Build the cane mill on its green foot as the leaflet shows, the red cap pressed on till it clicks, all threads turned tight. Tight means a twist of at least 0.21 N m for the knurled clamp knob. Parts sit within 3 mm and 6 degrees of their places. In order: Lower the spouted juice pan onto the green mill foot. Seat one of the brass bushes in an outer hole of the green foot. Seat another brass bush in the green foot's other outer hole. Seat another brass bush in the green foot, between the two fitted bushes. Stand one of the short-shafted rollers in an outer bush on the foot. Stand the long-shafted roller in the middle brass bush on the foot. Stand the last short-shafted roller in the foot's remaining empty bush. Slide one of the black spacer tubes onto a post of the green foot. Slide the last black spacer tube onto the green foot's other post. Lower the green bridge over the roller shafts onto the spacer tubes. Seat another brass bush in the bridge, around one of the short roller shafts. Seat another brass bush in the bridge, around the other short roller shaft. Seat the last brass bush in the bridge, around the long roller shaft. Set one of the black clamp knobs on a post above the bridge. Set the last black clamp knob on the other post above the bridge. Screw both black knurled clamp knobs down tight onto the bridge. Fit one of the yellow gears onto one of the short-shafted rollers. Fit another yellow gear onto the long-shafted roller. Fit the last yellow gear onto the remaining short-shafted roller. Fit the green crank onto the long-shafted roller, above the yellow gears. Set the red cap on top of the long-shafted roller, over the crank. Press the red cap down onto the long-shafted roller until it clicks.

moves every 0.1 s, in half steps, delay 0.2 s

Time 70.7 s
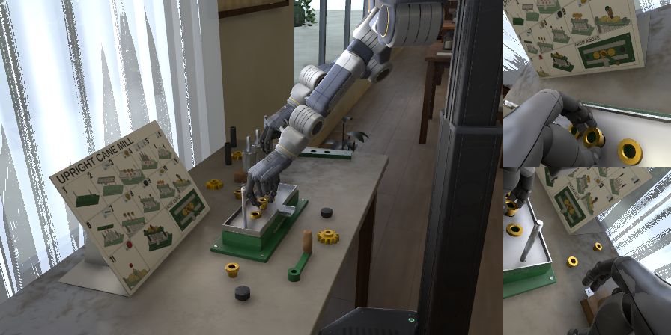C522 R519622588500600500404500472061t515509624i523585626m506585625r490540566l479539559e603571648 L504636528498600502593501536022t515473624i524435626m506436625r490457556l478459551e581534563

hold
hold
L501506498t501490498i499506498m500504499
L501512498t500499500i500501500m500501500
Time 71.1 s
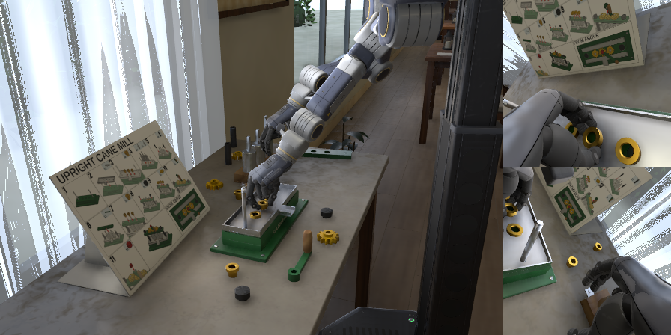C522 R519622588500600500404499472061t515509624i523585626m506585625r490540566l479539559e603571648 L504638528497600502593502536022t515473624i524435626m506436625r490457556l478459551e582536562

Lt500501500i500498500m500499500
Lt500503500i500497500m500497500
Lt500504500i500496500m500496500
Lt500507500i500493500m500493500r500501502l500501501
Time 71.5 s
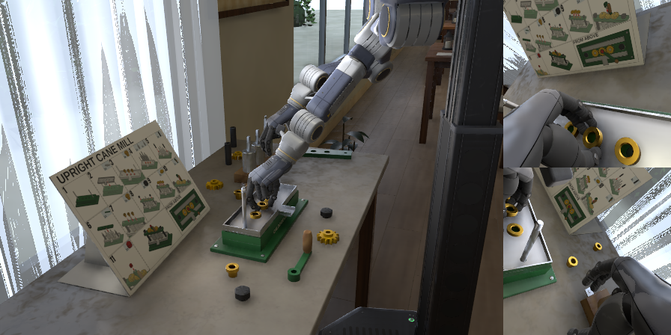C522 R519622588500600500404499472061t515509624i523585626m506585625r490540566l479539559e603571648 L504638528497600502593502536024t515474624i525434626m506435625r490457556l478459551e581537562

Lt500507501i499495500m500492500r500504503l500502505
Lt500508501m500492500r500501505
L504506501t500508501r500501504
Lt500509501m500499500r500500507
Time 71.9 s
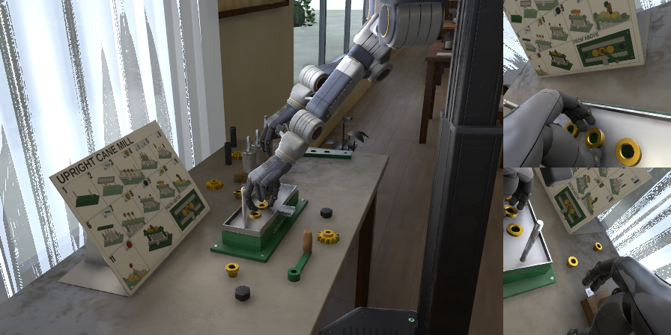C522 R519622588500600500404500472061t515509624i523585626m506585625r490540566l479539559e603571648 L504638528497600502593502536034t515476624i524427626m506427625r490460559l478461554e581537562

Lm500502500r500501505l501500502
Lt501509501i500501499r500500504
hold
Lt501508501l500500502
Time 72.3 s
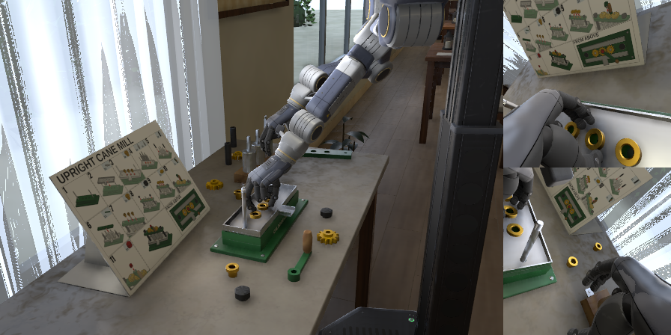C522 R519622588500600500404499472061t515509624i523585626m506585625r490540566l479539559e603571648 L504638528497600502593502536036t515478624i524427626m506427625r490460565l479461557e581537562

R497494505500502500500 L504498501
R491480521500504500500 L504474501t500507501l500500502
R483466539502508499500 L502444493t500505500i500496500m500496500
R477454554502512499500 L504422476500502500500t500499500i500496501
R471450563500514500500 L506412459t500497500m500497500
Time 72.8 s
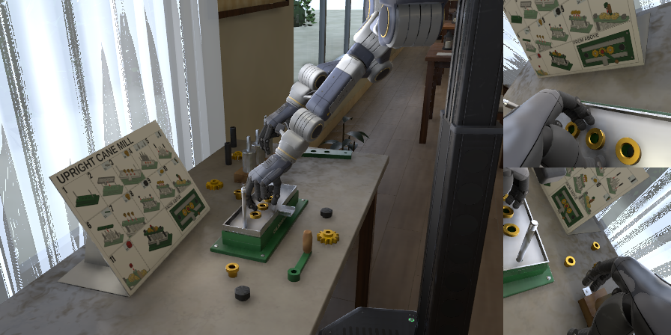C522 R518620590500600500404500474061t515509624i523585626m506585625r490540566l479539559e603570649 L504636528497600502593502536043t515486625i524428625m506427625r490459566l479461559e581535563

R467456571500514500500 L507410447499502498500t500496500
R464472577500516500500 L505414441499504498500
R464496577500516500500e498476515 L496420437
R467522573500514500500 L482428432500504500500e473512501
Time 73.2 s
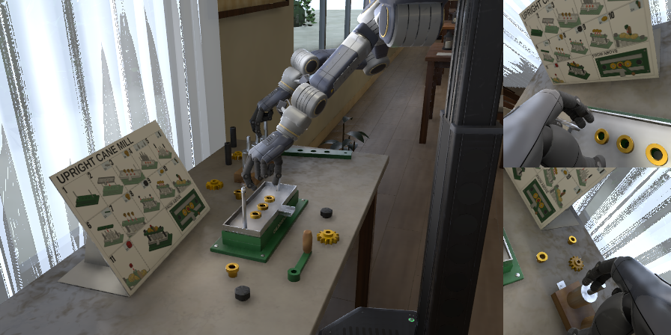C522 R510610606500600500401500485061t515509624i523585626m506585625r490540566l479539559e601563654 L505615519498600502594501534045t515484625i524424626m506424625r490459566l479461559e584523564

R472546561500512500500 L463438429e442524499
R479558547501510502500 L447446431498504499500
R486550533502508501500 L434450439
R491534521 L430450446500504500500
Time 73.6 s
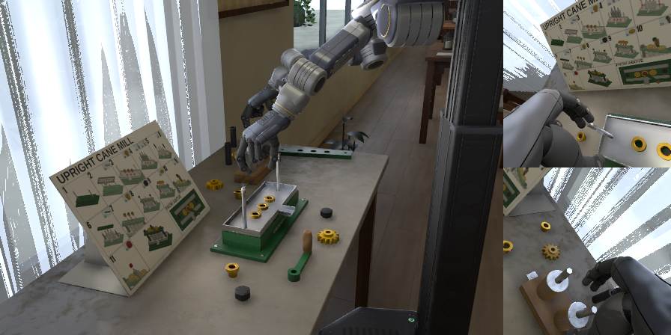C522 R503617622501600499400501495061t515509624i523585626m506585625r490540566l479539559e601563654 L499600505499600501595501532045t515483625i524424626m506424625r490459566l479461559e572526564

R498514507500502500500 L427448451
R502502499 L426448453500502500500e408470470
L423448460500502500500e417466468
Re498496501 L429452465498502501500e434474468
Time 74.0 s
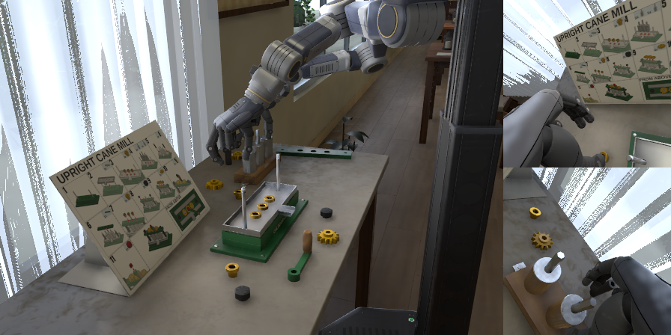C522 R501623626501600500400501498061t515509624i523585626m506585625r490540566l479539559e601564653 L485591495500600501595500530045t515483625i524424626m506424625r490459566l479461559e555524560

L443464473e451484471
L464476482e470490481
L485486491
L499496496
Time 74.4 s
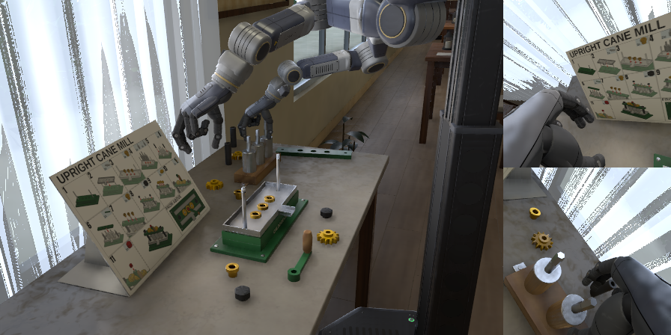C522 R501623626501600500400501498061t515509624i523585626m506585625r490540566l479539559e601565654 L469581487500600500596500529045t515483625i524424626m506424625r490459566l479461559e539517552

hold
hold
hold
hold
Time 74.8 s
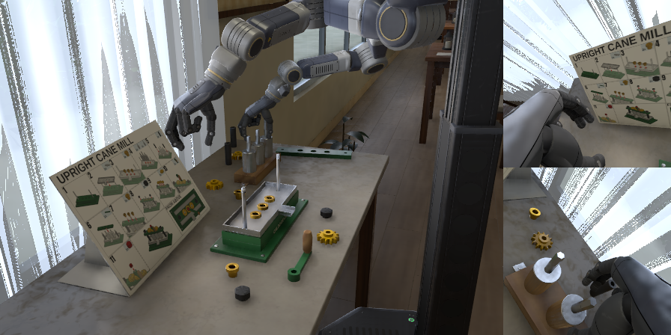C522 R502623626500600500400500498061t515509624i523585626m506585625r490540566l479539559e601565654 L468579487500600500596500529045t515483625i524424626m506424625r490459566l479461559e539517552

R501500496 L502502499
hold
hold
hold
R503510497
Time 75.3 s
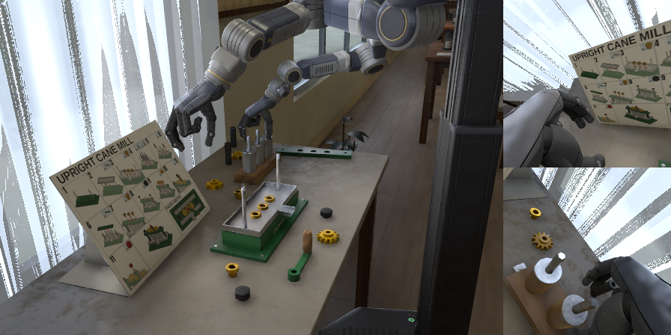C522 R501623625501600500400501498061t515509624i523585626m506585625r490540566l479539559e601565654 L468580487500600500596500529045t515483625i524424626m506424625r490459566l479461559e539517552

R503524497
R503526497
R501524498t500506500i500496500m500496500
R501522498t500513500i500489500m500488500
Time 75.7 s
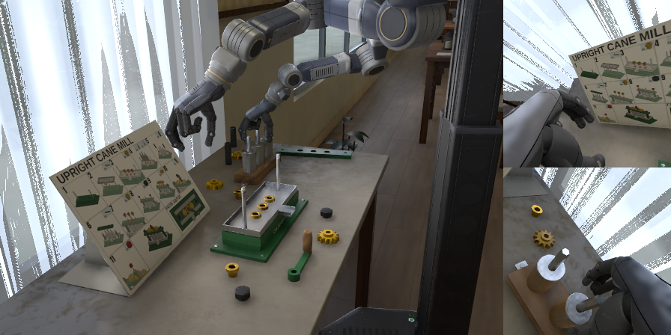C522 R502627625501600500400501498061t515509624i523585626m506585625r490540566l479539559e601567652 L468580487500600500596500529045t515483625i524424626m506424625r490459566l479461559e539517552

R501520498t500513500i500489500
R504512499t500511500i500488500m500488500
Rt500501500i500499500m501500500
R501500498t501512497i500496499m500496498r500500499l500501499
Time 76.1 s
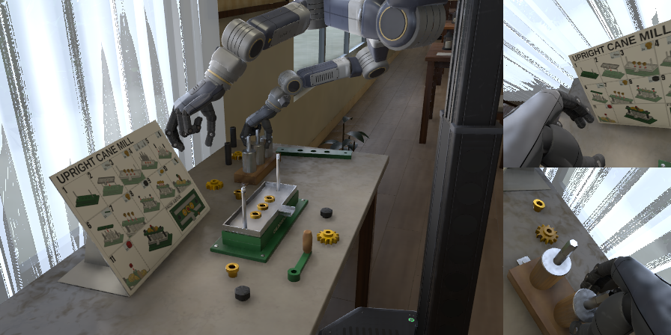C522 R502631625500600500400500498041t515518625i524574626m506574626r490540566l479539559e602568651 L468580487500600500596500529045t515483625i524424626m506424625r490459566l479461559e539517552

Rt502525493i499490497m500490496r500500497l500500497
Rt503531490i498486496m499486495
Rt503529491r500500497l501500497
Rt503532490i498484496m500483495r500500497l501501498
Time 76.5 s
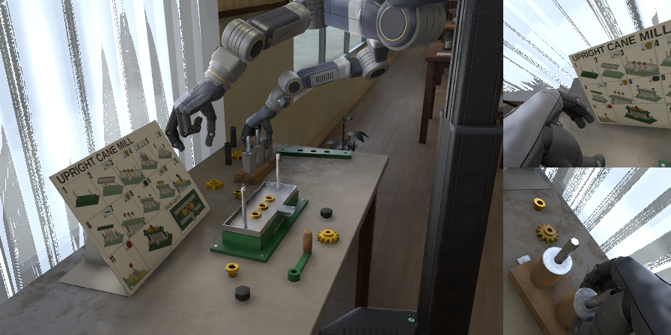C522 R502632625501600500400501498038t515520624i524574625m506574625r490540563l479539557e602569651 L468580487500600500596500529045t515483625i524424626m506424625r490459566l479461559e539517552

Rl501501498
R499496498r500500497l500500498
R499488498
R499474498502500501500r500501497l500500498e497486505
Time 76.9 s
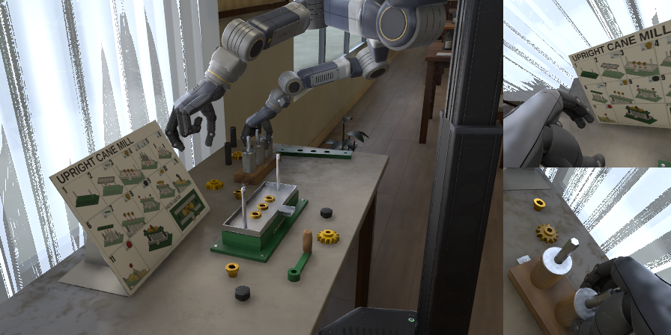C522 R502632625501600500400501498038t515520624i523573625m506574625r490540561l479540555e602569651 L468580487500600500596500529045t515483625i524424626m506424625r490459566l479461559e539517552

R499454498
R503438495
R504418491r499501498l500501499
R502404483
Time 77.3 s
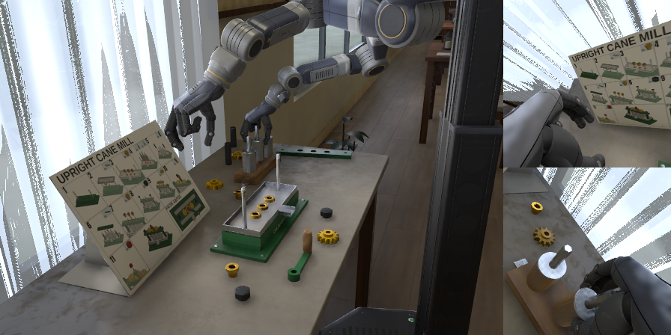C522 R502625625500600500400500498038t515520624i524573625m506574625r490541558l479540553e601566652 L468580487500600500596500529045t515483625i524424626m506424625r490459566l479461559e539517552

R501398471e477470523
R500396459r500502499l500501499e464470522
R500398451e454470520
R501408440e442474515
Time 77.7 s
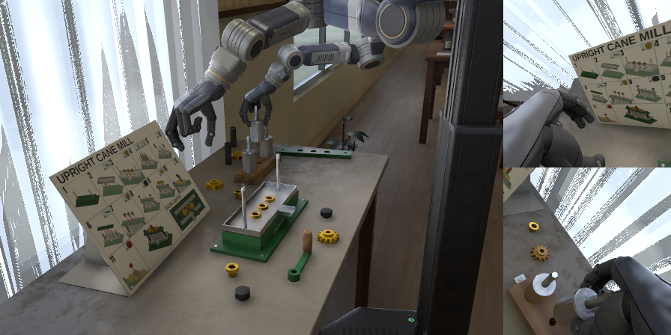C522 R501604620500600501400500498038t515520624i524573625m506574625r490542556l478541552e597560657 L468580487500600500596500529045t515483625i524424626m506424625r490459566l479461559e539517552

R500438421e433490503
R500472403e420506488
R499502393e419520474
R499516393e420528463
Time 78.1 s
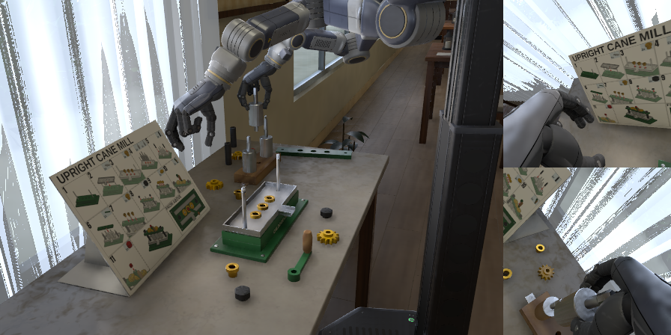C522 R501592607500600501400500498038t515520624i524573625m506574625r490543556l478542551e588557658 L468580487500600500596500529045t515483625i524424626m506424625r490459566l479461559e539517552

R499524393e422530454
R499526395e422526448
R501524394e425524441
R501522394e429522434
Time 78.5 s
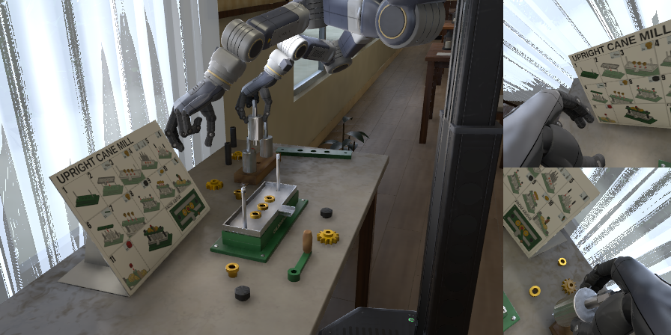C522 R500598581500600501400500498038t515520624i524573625m506574625r490543556l478542551e566564647 L468580487500600500596500529045t515483625i524424626m506424625r490459566l479461559e539517552

R499522393e434520428
R499522393e437516423
R499522393e442514420
R499522395e449510416
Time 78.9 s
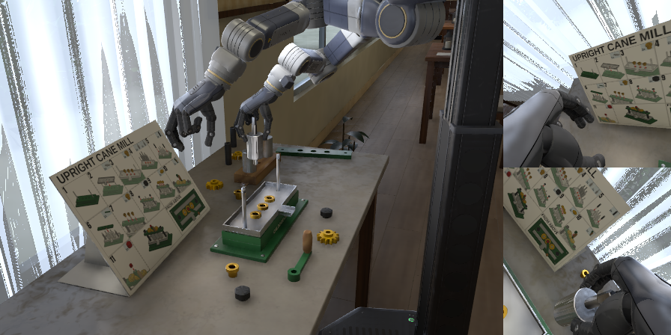C522 R500604558500600501400500498038t515520624i524573625m506574625r490543556l478542551e551569631 L468580487500600500596500529045t515483625i524424626m506424625r490459566l479461559e539517552

R500522397e456504417
R501520402e462500419
R502516413e469496428
R501512425e478494438
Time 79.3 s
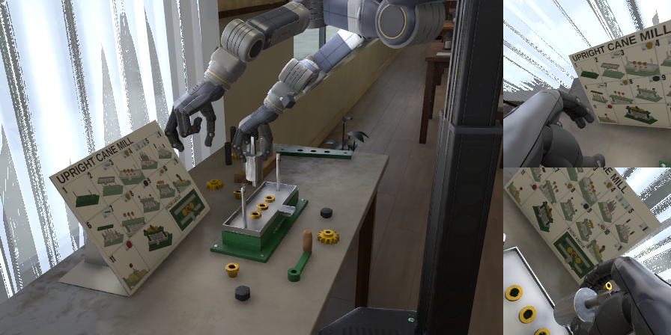C522 R499610538501600501400501498038t515520624i524573625m506574625r490543556l478542551e543570616 L468580487500600500596500529045t515483625i524424626m506424625r490459566l479461559e539517552

R501508442e485494450
R501504456e488494464 L502498501500502500500
R500500477e493496481
R500494494498500501500e497498497
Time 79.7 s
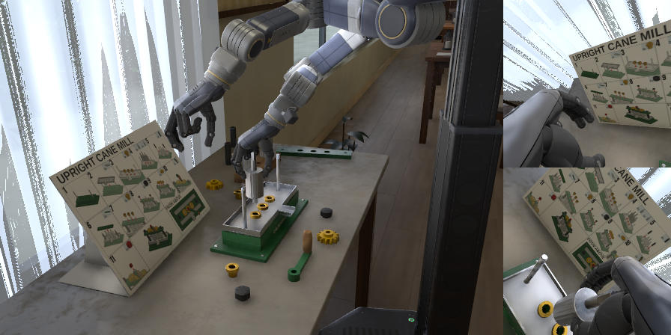C522 R499614523500600501400500498038t515520624i524573625m506574625r490543556l478542551e538569602 L468580486500600500596500528045t515483625i524424626m506424625r490459566l479461559e539517552

R502492501e499498504
Re499498504
hold
hold
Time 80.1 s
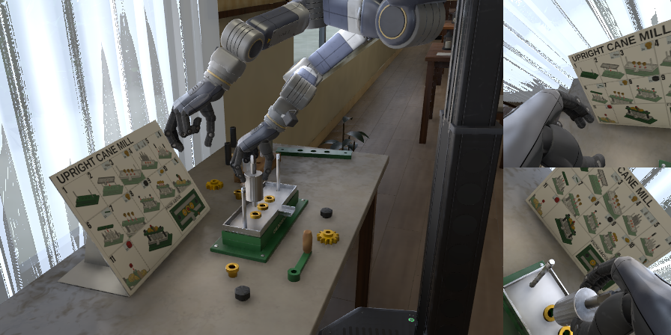C522 R499615521500600500400500498038t515520624i524573625m506574625r490543556l478542551e538569599 L467580486500600500596500528045t515483625i524424626m506424625r490459566l479461559e539517552

R502492501
R505492503
R505492503
hold
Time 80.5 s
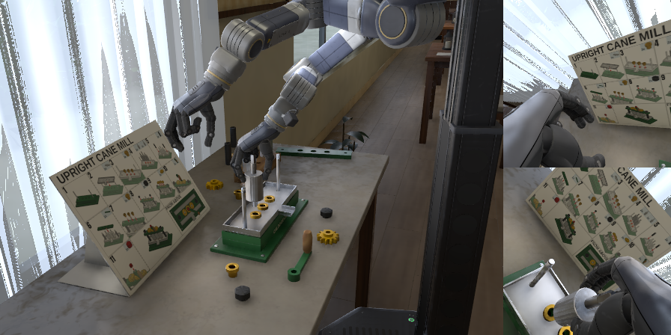C522 R499615521500600500400500498038t515520624i524573625m506574625r490543556l478542551e538569599 L468580486500600500596500528045t515483625i524424626m506424625r490459566l479461559e539517552

hold
R501500489502500499500
R501506479
R501510481502500499500
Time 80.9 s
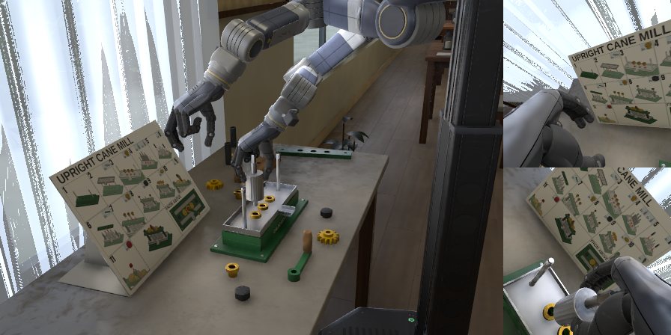C522 R499615520501600501400501498038t515520624i524573625m506574625r490543556l478542551e538569598 L468580487500600500596500528045t515483625i524424626m506424625r490459566l479461559e539517552

R502510491
R502510499
R502510501
hold
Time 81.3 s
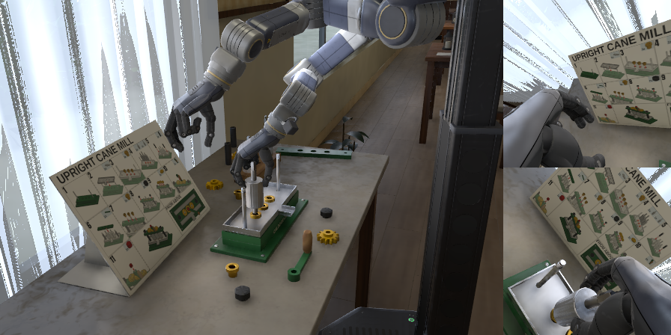C522 R499618518501600502400501498038t516520624i524573625m506574625r490543556l478542551e538569595 L467580486500600500596500528045t515483625i524424626m506424625r490459566l479461559e539517552

hold
hold
R502498501
R502504501
R502508501
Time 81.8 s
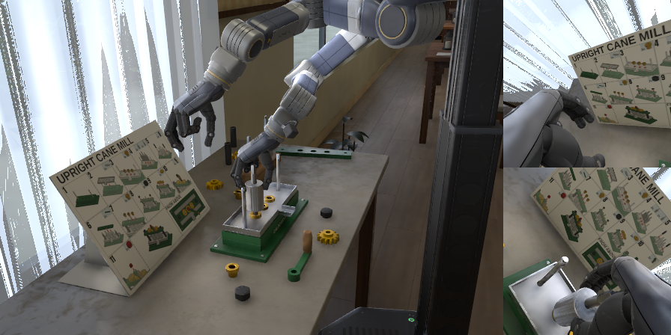C522 R499620518501600502400501498038t515520624i524573625m506574625r490543556l478542551e538570595 L468580486500600500596500528045t515483625i524424626m506424625r490459566l479461559e539517552

R502514499t501525494i499488498m499487496
R502512499t500508499i500496500m500495499e498498499
R502506501t500499500i500501500m500501500
R503504503t500498500i500502500m501502500
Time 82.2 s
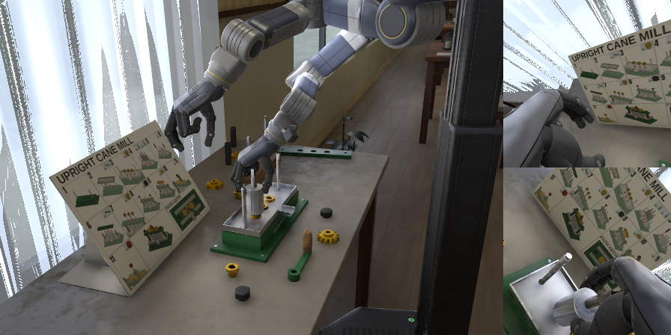C522 R499624518501600502400501498038t515520624i524573625m506574625r490543556l478542551e539571595 L468580486500600500596500528045t515483625i524424626m506424625r490459566l479461559e539517552

Rt500498500i500504500m500504500
Rt500497500i500505500m500504500
Rt500493500i500507500m500506500r500498504l500499504
Rt500495500i500504500m500504500r500499503l500499503
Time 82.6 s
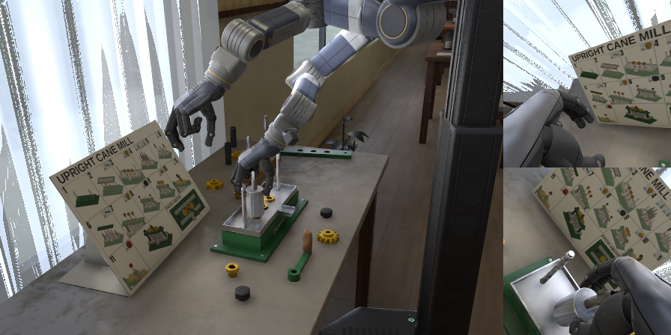C522 R499625518501600502400501498044t515517625i524576625m506576625r490543556l478542551e539571595 L468580487500600500596500528045t515483625i524424626m506424625r490459566l479461559e539517552

Rt500498500r500498507l501498506
R502494499r500499504l500499503 L501500496
R502472499r500500504l500500503 L492504477
R502448501t500496500i500504500m500504500r500500502l500500502 L478510456
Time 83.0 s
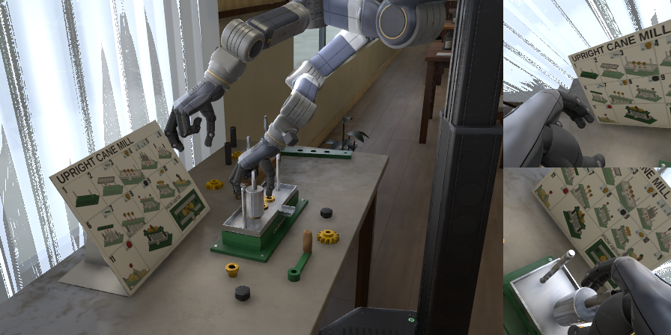C522 R499625518501600502400501498054t515512625i524581625m506581625r490542560l478540554e539571595 L468580486500600500596500528045t515483625i524424626m506424625r490459566l479461559e539517552

R502434516r500500502 L467516436
R503434536500502500500r500500502e490484532 L461520421e430516438
R507452568500506500500r500500502l501500501e503494557 L459520416e430514429
R511472596500508500500e523508579 L458518418e437518425
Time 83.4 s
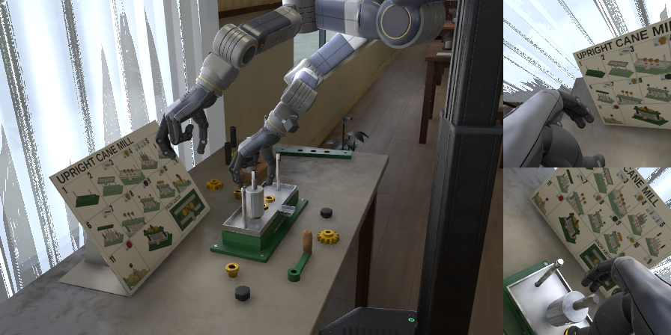C522 R499615519501600502400501498059t515510625i524584625m506584625r490541564l478540558e537569597 L463582478500600500596500528045t515483625i524424626m506424625r490459566l479461559e530520546

R512482609500508500500r500499501l501500501e537514587 L458518420e442520422
R512486610500508500500e545510587 L460518417e450518418
R512488610502508499500e551508586 L460518419e456518418
R512492609502510499500e559504582 L461518423e465518420
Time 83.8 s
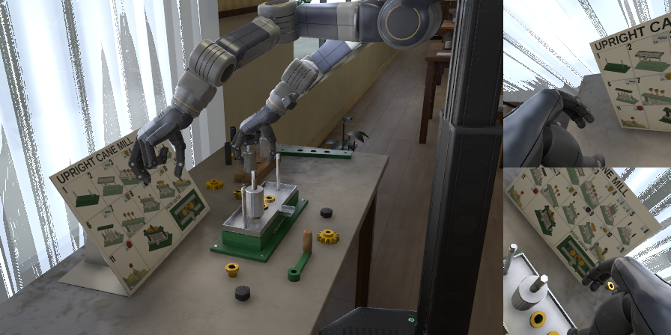C522 R501607541500600501400500504061t515508625i524585625m506585625r490541566l479539559e544570618 L452588457501600500596499528045t515483625i524424626m506424625r490459566l479461559e513524525

R512498609500510500500e566500580 L469516436e474516432
R510502609500508500500e574496578 L477510452
R510504611500508500500e579492572 L490504476
R511504613500510500500e580484568
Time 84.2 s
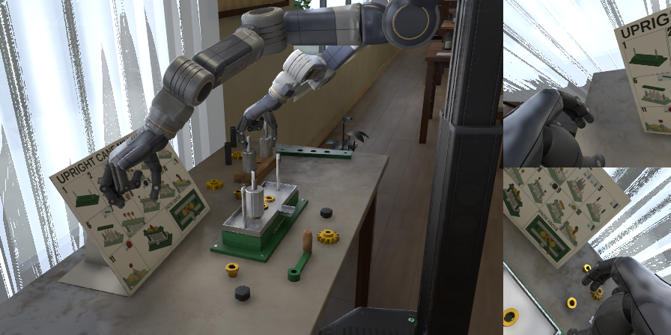C522 R503606565500600501401500511061t515508625i524585625m506585625r490540566l479539559e559571636 L444592441501600500596499528045t515483625i524424626m506424625r490459566l479461559e507527510

R511504613500510500500e582478561
R510504611500510500500e584474554
R512504610500508500500e584468546
R512504609500508500500e580466539
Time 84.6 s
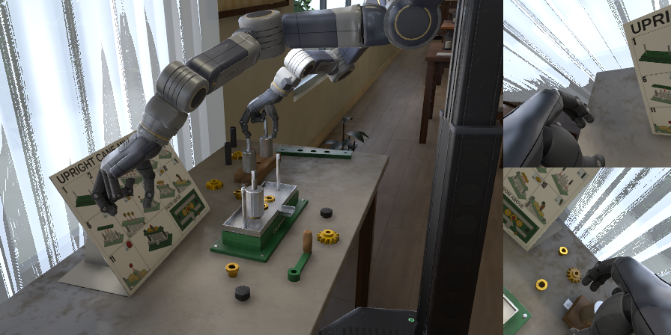C522 R504607586500600501401500516061t515508625i524585625m506585625r490540566l479539559e573568647 L443592440500600500596500528045t515483625i524424626m506424625r490459566l479461559e507527509

R510504609500510500500
R510508609500510500500
R510512609500508500500
R511516607500508500500e555466514
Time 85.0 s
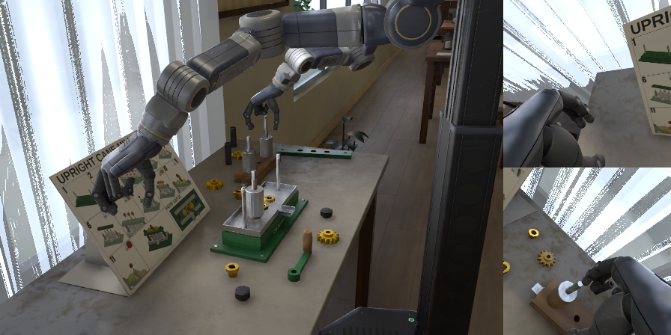C522 R506608610500600500403500523061t515508625i524585625m506585625r490540566l479539559e592561656 L443592440500600500596500528045t515483625i524424626m506424625r490459566l479461559e507527509

R510526601500508500500e544472509
R509538589500508500500e533486502
R508544562e519502495
R505542536502504501500e509510494
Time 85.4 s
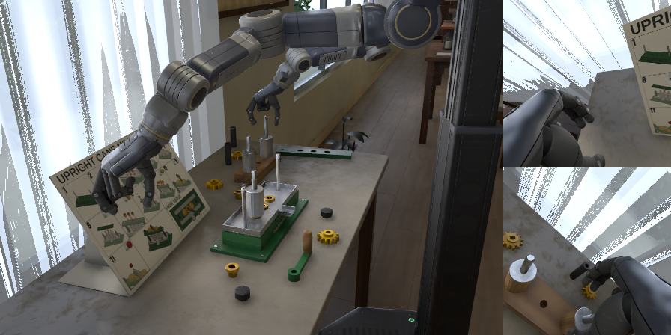C522 R508613633500600500404500529061t515508625i524585625m506585625r490540566l479539559e606555659 L443592440500600500596500528045t515483625i524424626m506424625r490459566l479461559e507527509

R504526514e501508496
Re498504499
R501500498500500500500
hold
